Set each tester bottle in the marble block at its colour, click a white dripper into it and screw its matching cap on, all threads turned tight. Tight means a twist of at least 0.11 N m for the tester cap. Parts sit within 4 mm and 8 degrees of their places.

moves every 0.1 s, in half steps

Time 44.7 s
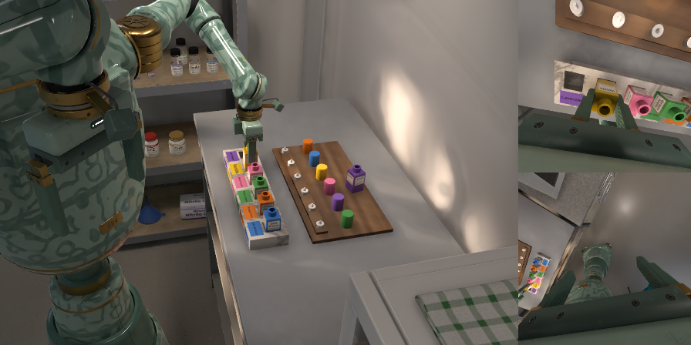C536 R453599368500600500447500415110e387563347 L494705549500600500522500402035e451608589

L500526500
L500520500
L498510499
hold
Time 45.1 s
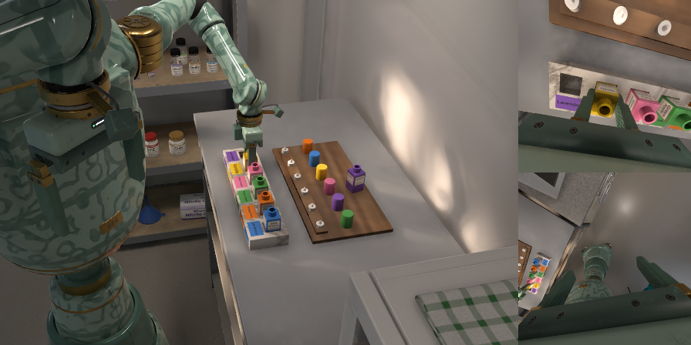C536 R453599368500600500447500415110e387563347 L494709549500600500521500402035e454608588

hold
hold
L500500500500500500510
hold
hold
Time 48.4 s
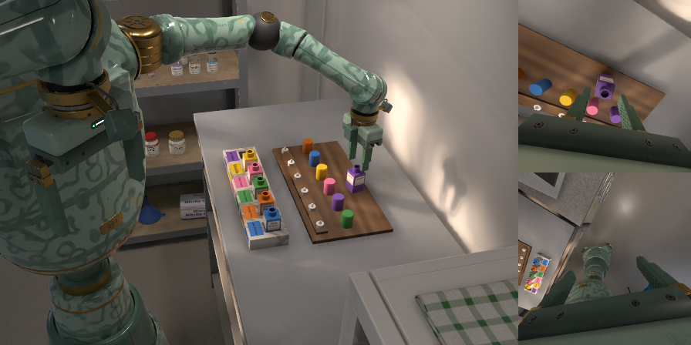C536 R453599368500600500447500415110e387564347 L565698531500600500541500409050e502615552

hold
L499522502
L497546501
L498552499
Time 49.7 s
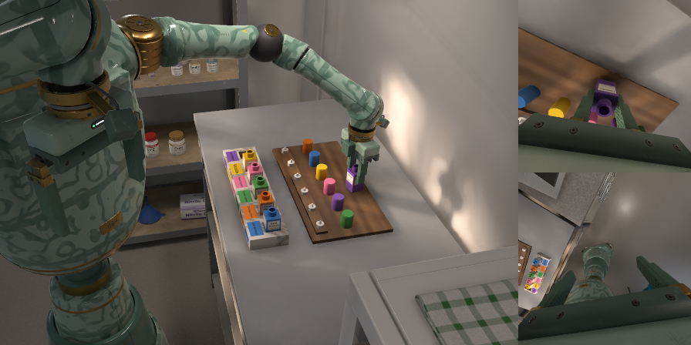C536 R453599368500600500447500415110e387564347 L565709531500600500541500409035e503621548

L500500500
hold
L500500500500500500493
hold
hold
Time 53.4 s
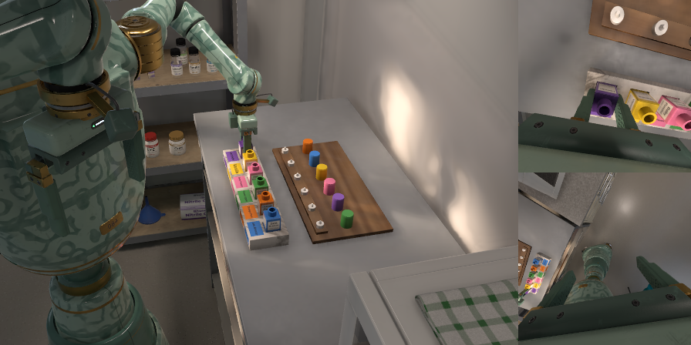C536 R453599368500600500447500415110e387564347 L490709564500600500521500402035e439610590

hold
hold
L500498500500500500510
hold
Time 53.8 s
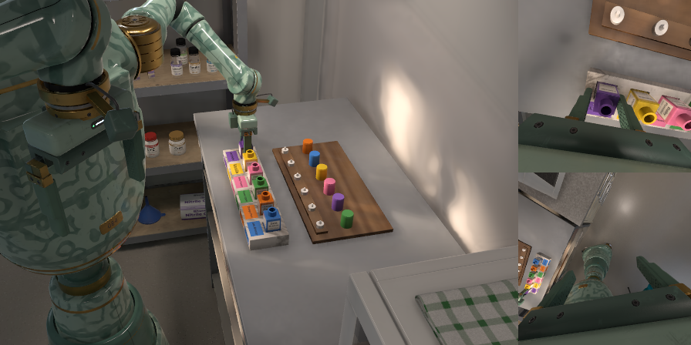C536 R453599368500600500447500415110e387563347 L490709564500600500521500402045e439610590

hold
hold
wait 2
L500462500
L501422498e470470501
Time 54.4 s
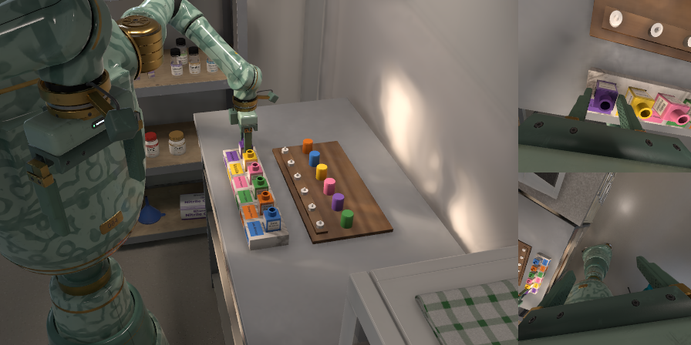C536 R453599368500600500447500415110e387564347 L490704564500600500521500402045e438609590

L502404492e469464500
L511408479500500500488e487468498
L531440448e538482497
L548480419e583500496
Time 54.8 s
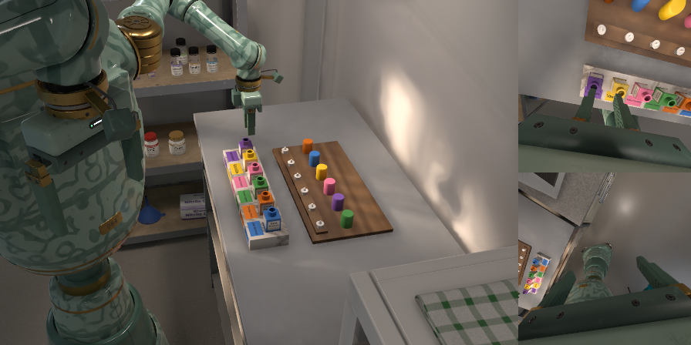C536 R453599368500600500447500415110e387564347 L495688557500600500521500402033e436603590

L560504405e616514485
L562512401e620520476
L558516404e616520467
L557518403500500500500e613520459
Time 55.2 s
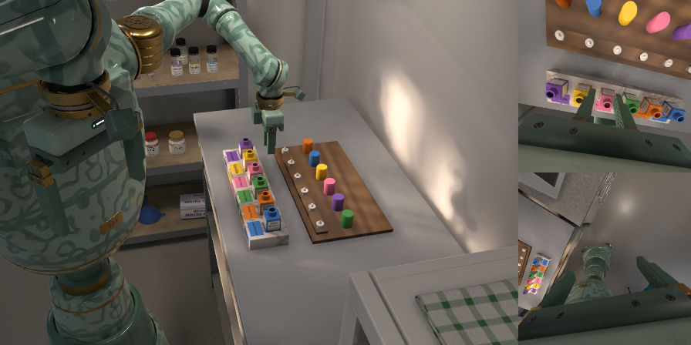C536 R453600368500600500447500415110e387564347 L508691536500600500521500402033e461606586

L556522405
L558524404
L558526404
L557528406
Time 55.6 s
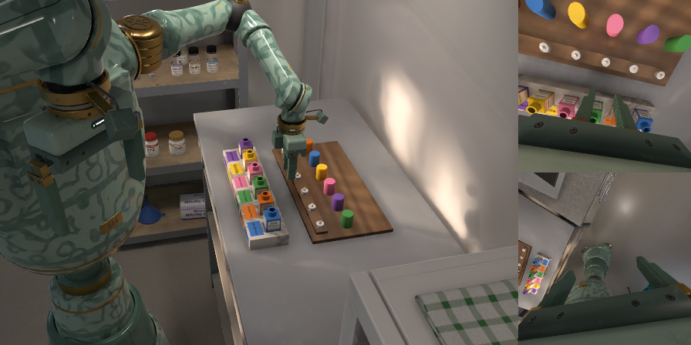C536 R453599368500600500447500415110e387564347 L521697516500600500521501402033e484611573

L557530408
L558532409e574520412
L556534412e565518410
L552536421
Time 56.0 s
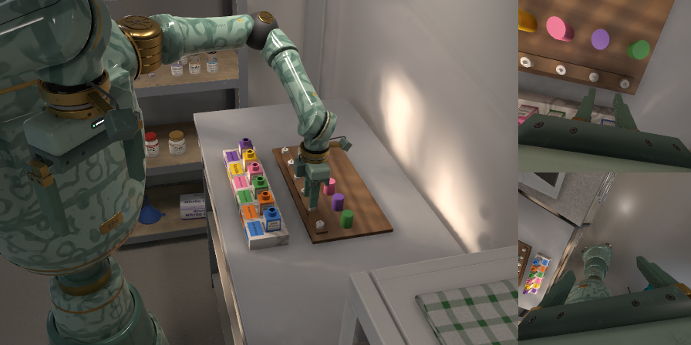C536 R453599368500600500447500415110e387564347 L533704497499600500521501402033e500616555

L537536440
L524530463
L513516484
hold
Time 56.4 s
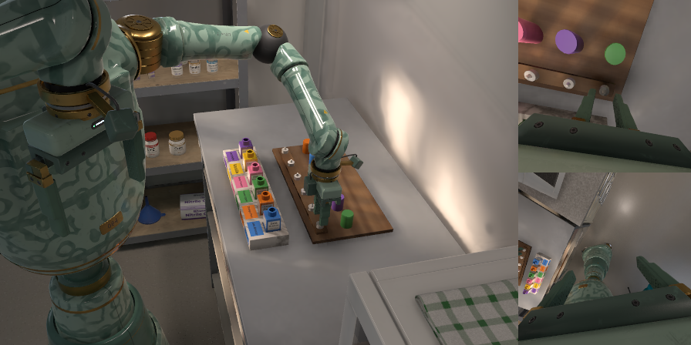C536 R453600368500600500447500415110e387563347 L538710490500600500521500402033e506620544

hold
hold
hold
L499512502
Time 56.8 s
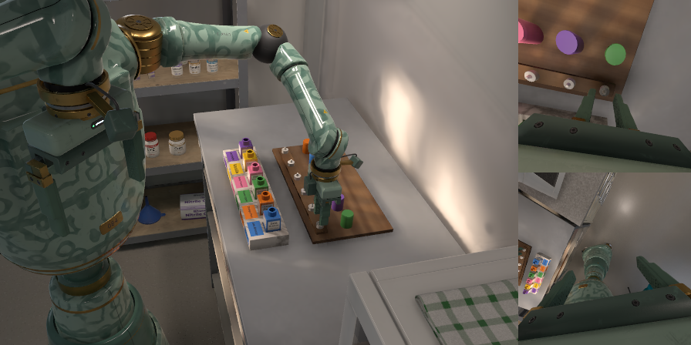C536 R453599368500600500447500415110e387564347 L538710490500600500521500402033e506620544

L499524502
L499526502
L499520502
L499514502
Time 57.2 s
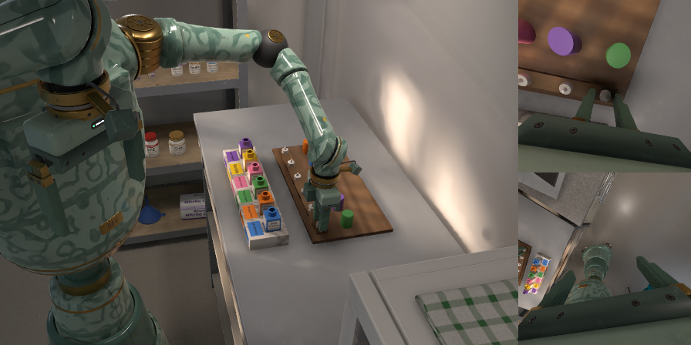C536 R453600368500600500447500415110e387564347 L538715490500600500521500402033e506622543

L500506500
hold
hold
L500500500500500500467
hold
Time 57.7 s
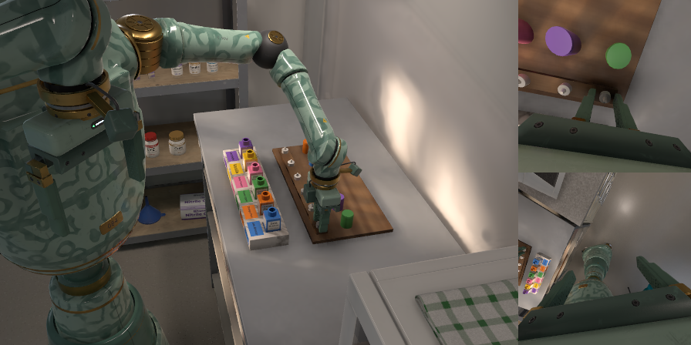C536 R453599368500600500447500415110e387564347 L538716490500600500521500402021e506622542

hold
hold
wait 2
L496468500
L488436501
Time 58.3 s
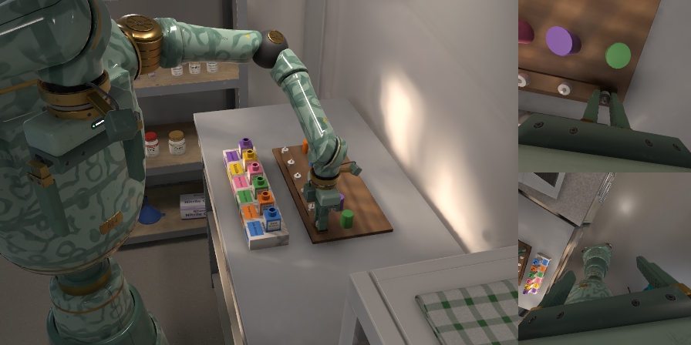C536 R453600368500600500447500415110e387564347 L538713490500600500521500402018e506621543

L463424497
L437430492
L418442489
L409454489
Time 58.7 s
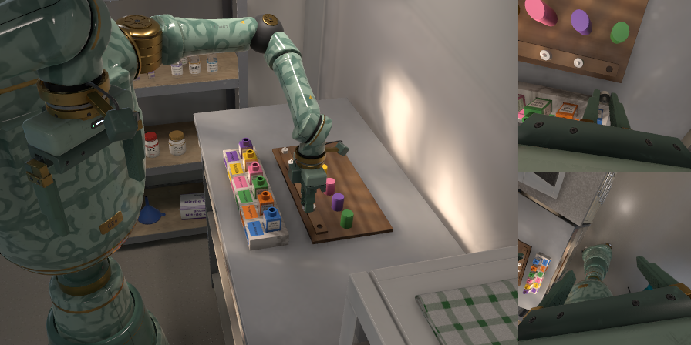C536 R453599368500600500447500415110e387564347 L527699489501600500521500402018e503615551

L408466491501500503500
L414476492
L437494492
L462510494
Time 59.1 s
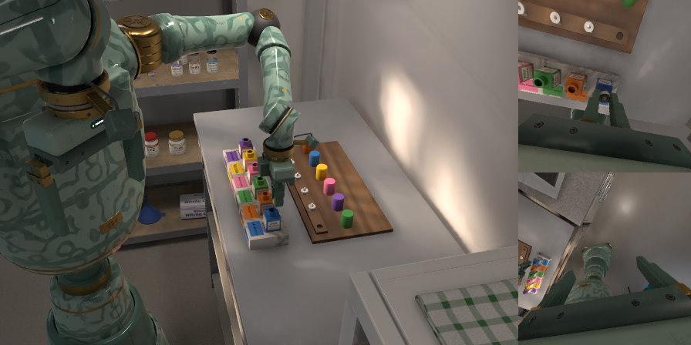C536 R453599368500600500447500415110e387564347 L510694486501600500521500402018e501614553

L483510498
hold
hold
L500500500
hold
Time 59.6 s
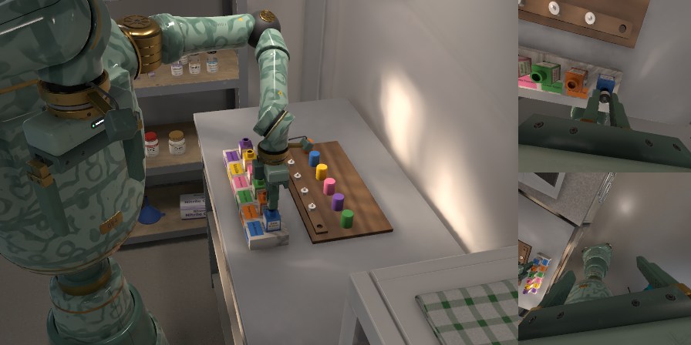C536 R453599368500600500447500415110e387563347 L508695486500600500521500402018e502615553

hold
hold
L500502500
L503506499
L503508499
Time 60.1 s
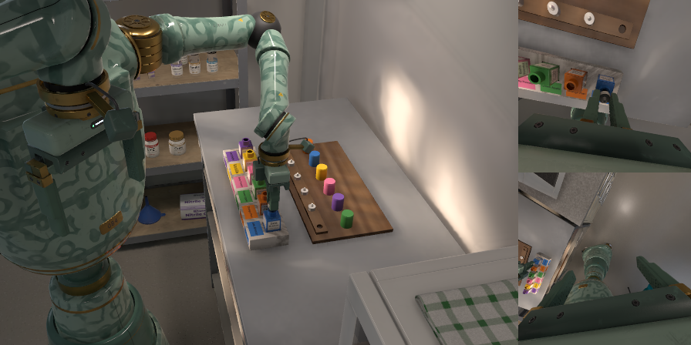C536 R453599368500600500447500415110e387564347 L509696486500600500521500402018e502615553

L500506500
L499508502
L499508502
hold
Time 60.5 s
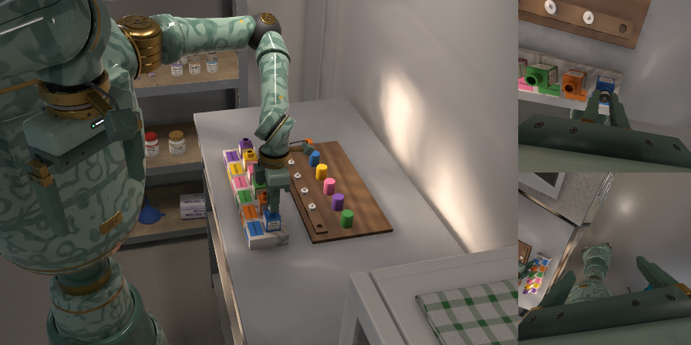C536 R453599368500600500447500415110e387564347 L509698486500600500521500402018e502616552

L500502500
L500500500
hold
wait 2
L500508500e504498493
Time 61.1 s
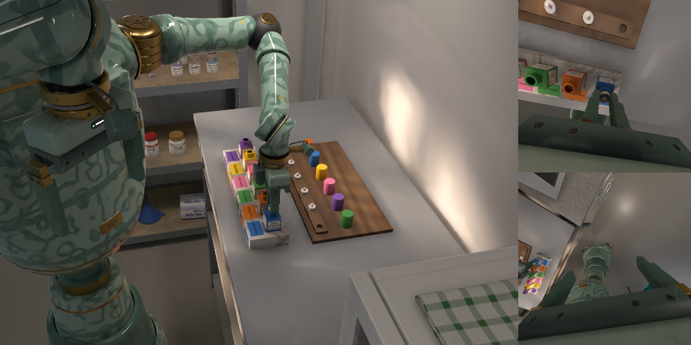C536 R453599368500600500447500415110e387564347 L509698486500600500521500402018e502616552

L500516500
L500520500
L499524502
L500526500
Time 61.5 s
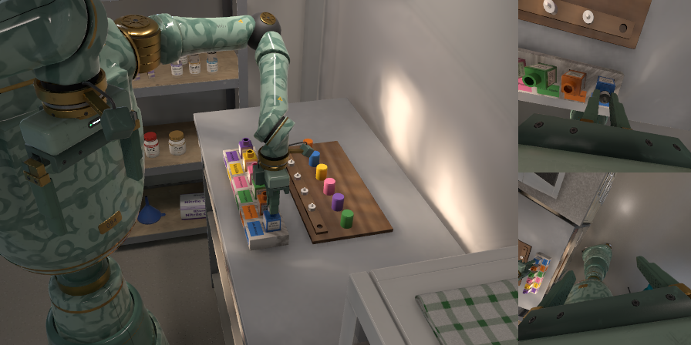C536 R452599368501600500447501415110e387563347 L509699486501600500521500402018e502615551

L500522500
L500510500
L500500500
L500498500
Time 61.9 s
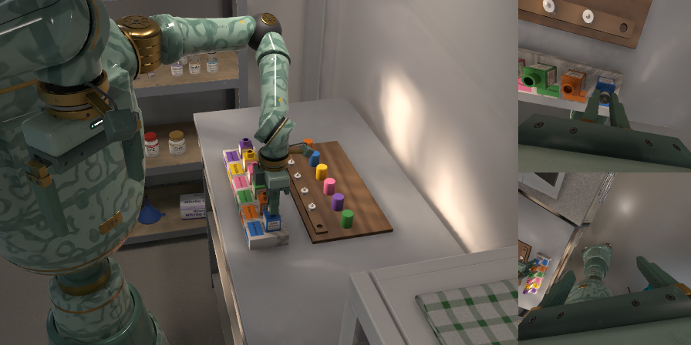C536 R453600368500600500447500415110e387564347 L509699486500600500521500402018e502615551

hold
hold
hold
hold
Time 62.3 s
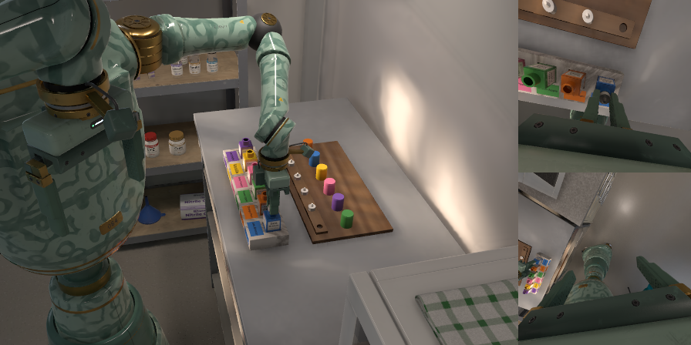C536 R453599368500600500447500415110e387564347 L509699486500600500521500402018e502615552

L500498500500500500513
hold
hold
L499500502
hold
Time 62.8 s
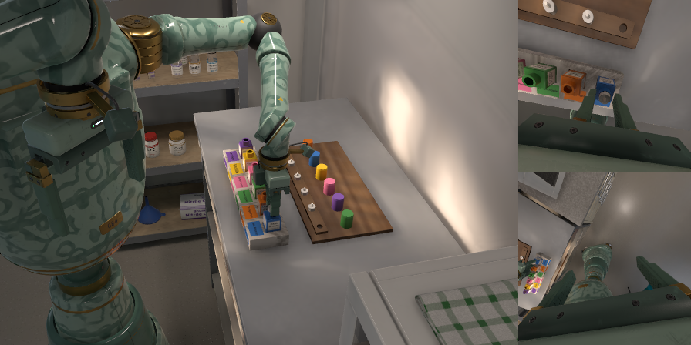C536 R453599368500600500447500415110e387564347 L509699486500600500521500402031e502615552

hold
hold
L505468503
L516442513
L542464533
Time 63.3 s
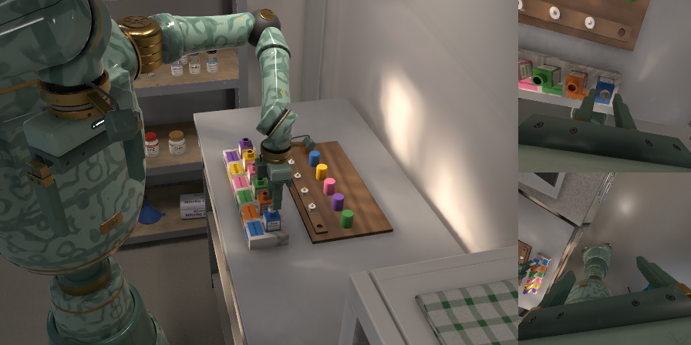C536 R453600368500600500447500415110e387564347 L510693487500600500521500402031e501613554

L566502552
L577532560
L577546560
L569556554
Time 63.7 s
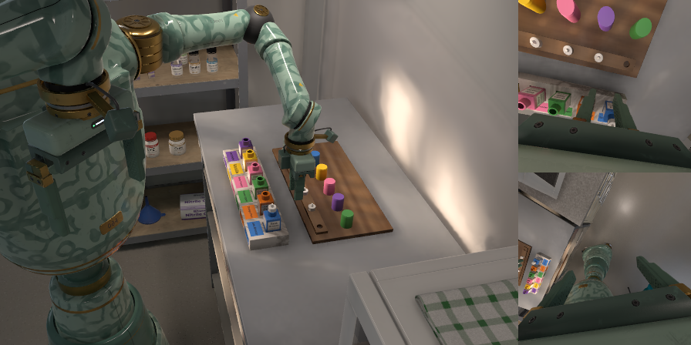C536 R453599368500600500447500415110e387564347 L525698499499600500521500402031e498614559

L559558546
L542552533
L524540519
L509524509
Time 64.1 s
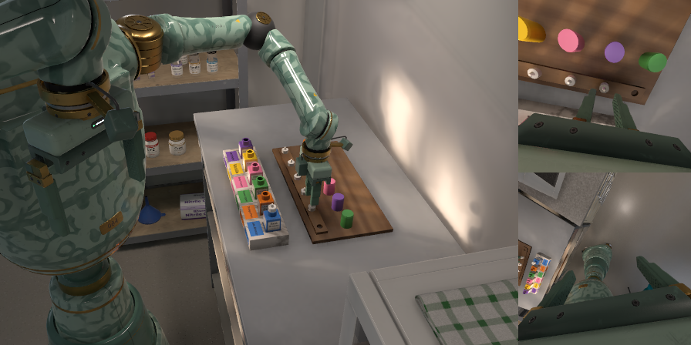C536 R453599368500600500447500415110e387564347 L534709507499600500521500402031e499617557

hold
hold
hold
L500500500
hold
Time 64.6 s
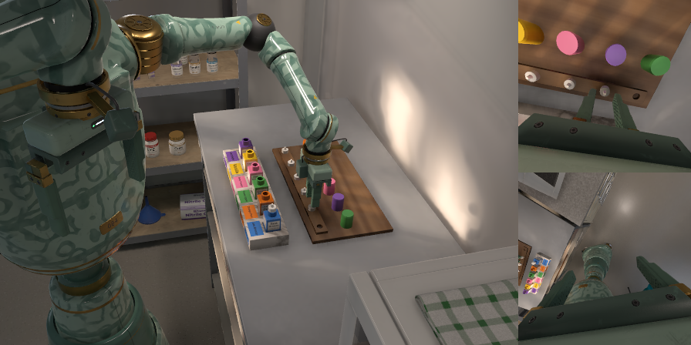C536 R453599368500600500447500415110e387564347 L535710507500600500521500402031e499617557

hold
hold
L498512499
L498522499
L500526500e505506489
